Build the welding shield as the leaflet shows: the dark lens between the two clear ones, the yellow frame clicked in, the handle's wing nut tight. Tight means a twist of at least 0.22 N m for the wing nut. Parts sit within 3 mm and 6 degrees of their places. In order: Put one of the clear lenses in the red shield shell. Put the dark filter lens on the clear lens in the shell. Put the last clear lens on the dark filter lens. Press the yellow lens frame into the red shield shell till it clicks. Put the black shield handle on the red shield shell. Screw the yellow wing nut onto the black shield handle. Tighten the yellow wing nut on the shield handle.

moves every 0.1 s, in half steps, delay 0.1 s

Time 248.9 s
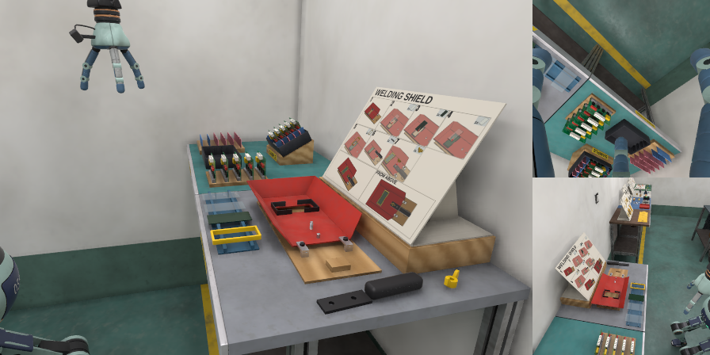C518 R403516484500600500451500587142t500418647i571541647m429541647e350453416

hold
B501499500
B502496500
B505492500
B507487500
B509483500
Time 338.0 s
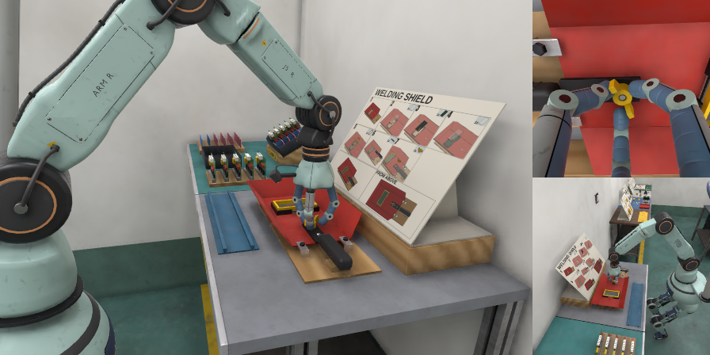C518 R528588434500600499547501588015t500486647i513508646m485508643e466475400

R504500504502594498500m527486480
R504498504502596498500t500531479m526487482
R504498504500590500500t500530479m524487482
R504498504500558500500i463481468m523486483
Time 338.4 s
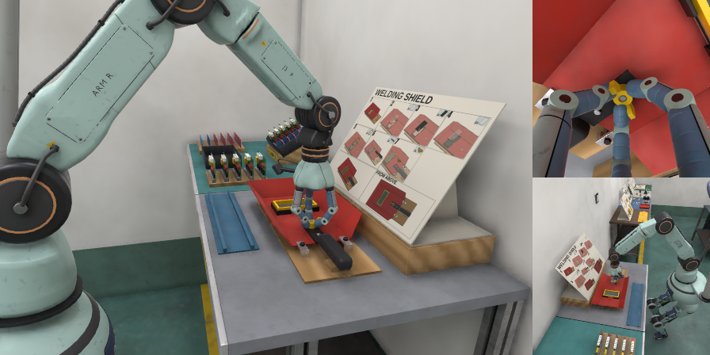C518 R528588433499600500592501538013t500487646i515505646m488509642e467475400

hold
Ri460485468m520484484
hold
R504498506500506498500
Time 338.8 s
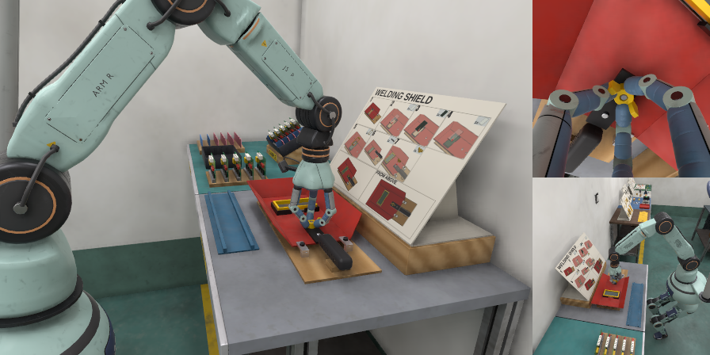C518 R528588433499600500595501530013t500487646i516503646m489509642e467475400

R504498506500536498500
R504498506502568498500t501530479i460487468m519482484
R505498508502582498500t501530480i459488469
R505498510500578498500t501530479i457490468m517482485
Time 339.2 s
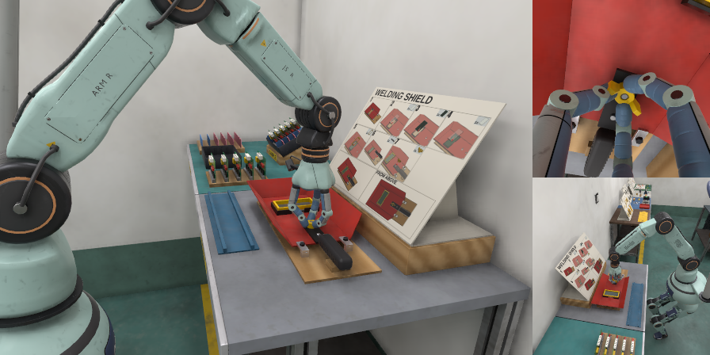C518 R528588433499600500600501490011t500489646i519499646m491506640e466475399

R509496511500552498500t500528480i459488469m520487483
R511496513502520498500
R513496513
Rt500526482i463497475m518486485
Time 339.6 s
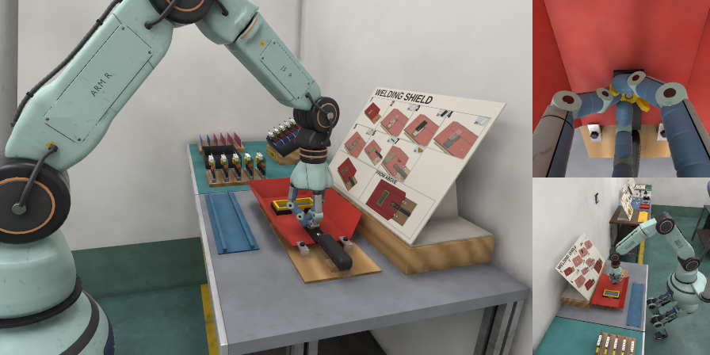C518 R527589432499600499595501468007t500492644i514490642m494507639e466475399

R515494513502496498500t500520488i471494481m514489490
R515494513502462498500t500507496i489498495m505496497
R515494513502434498500t500499500i500501500m499500500
R511484513502450498500t500498499i501502499m499503500
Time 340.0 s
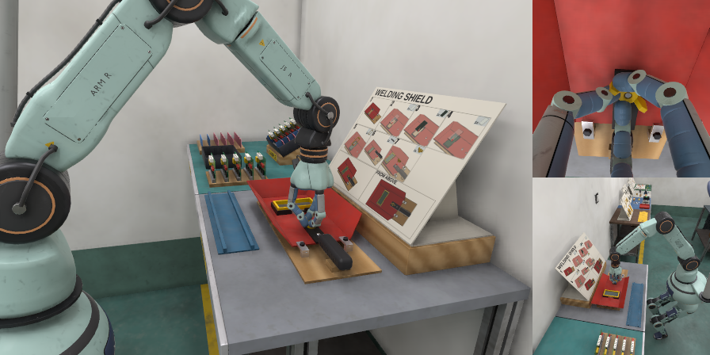C518 R528588433500600499600500493011t500489646i517491643m491505640e466475399

R507466512502480500500t500498499i502502499m498505500
R503438510t500482498i516513501m482513504
R498414506t500471497i524525503m470516506
R482406497t500470498i519525503m474512505
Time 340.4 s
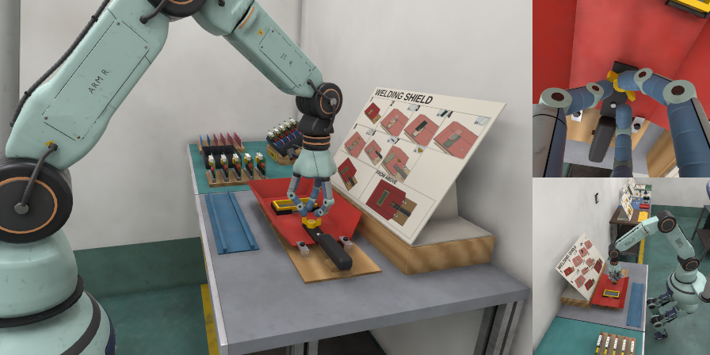C518 R528576434500600500600500501040t500471645i528501644m478516644e462471397

R465414488t500484501i511517503m486505503
R447432484t500497501i502509501
R435456482t500502502i500505501m499500501
R441472486
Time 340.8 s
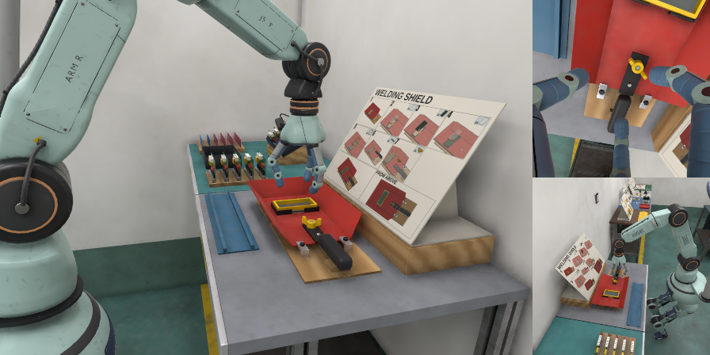C518 R517561431500600501600500501069t500456646i537520647m464521647e449462391

R457482489
R479492493
hold
hold
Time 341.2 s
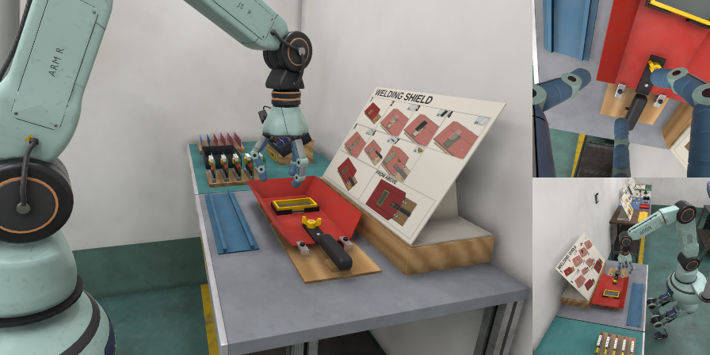C518 R512559429500600500600500502070t500457647i537521647m463522647e444460388

hold
hold
hold
hold
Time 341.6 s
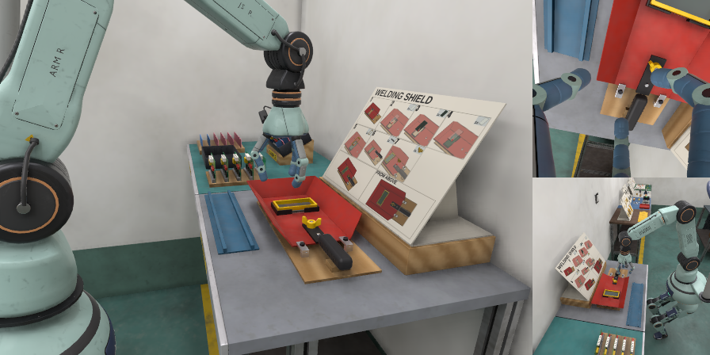C518 R512559429500600500600500502070t500457647i537521647m463522647e444460388

hold
hold
hold
hold
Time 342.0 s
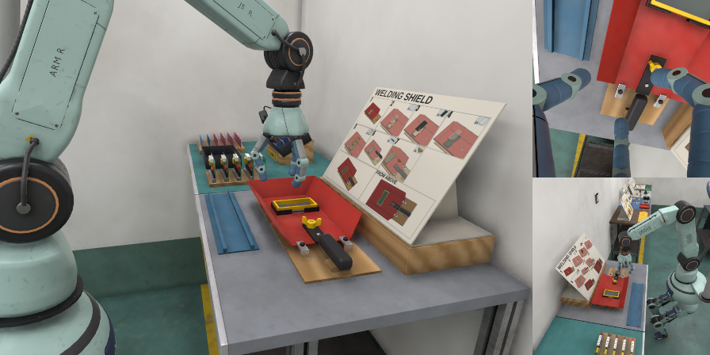C518 R512559429500600500600500502070t500457647i537521647m463522647e444460388

done
